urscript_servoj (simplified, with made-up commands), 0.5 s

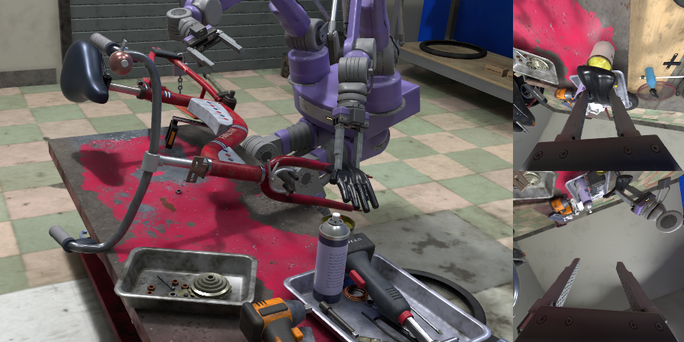R joints -22 40 87 82 65 -75, 588 299 424, 2 99 -14, -90 8 42, 70. L joints 40 17 120 2 44 39, 424 587 215, 37 44 -81, -92 30 -26, 37. Torso joints 23. Camera 1435 1598 815, -54 -74 -40, -82 57 6
right: servoj([-0.3855, 0.6991, 1.5255, 1.4269, 1.1309, -1.3131])
right: rq_move(32)
left: servoj([0.6993, 0.2952, 2.0944, 0.0293, 0.7749, 0.6782])
left: rq_move(138)
set_torso([0.023])

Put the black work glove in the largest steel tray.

left: servoj([0.8009, 0.5772, 1.9959, -0.0014, 0.7895, 0.8589])
left: rq_move(142)
